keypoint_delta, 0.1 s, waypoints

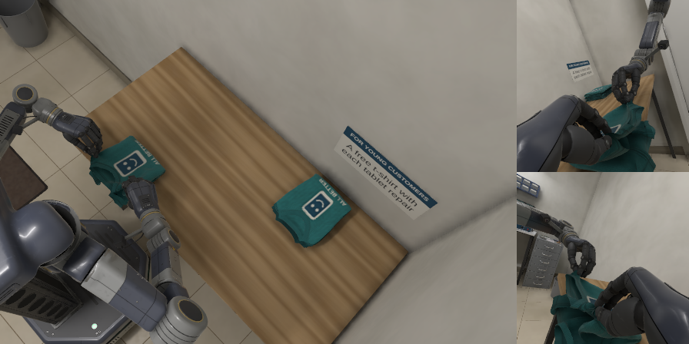R -256 1284 466, -46 76 45, -16 -57 80, 0, tips 15 47 122, 20 59 126, 4 56 125, -13 50 122, -28 52 109. L -370 1286 581, 46 76 -45, -81 57 14, 0, tips 16 -45 122, 21 -59 126, 4 -53 125, -13 -50 121, -28 -51 109. Base. Camera 2163, 9 92 39, 100 -10 0

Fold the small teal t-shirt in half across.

R499506498500499500499499500t503521489i500481492m501491496r500500500l500500500 L499504498500500502499500501t503476488i499519492m501506497r500500500l500500500 B500499500
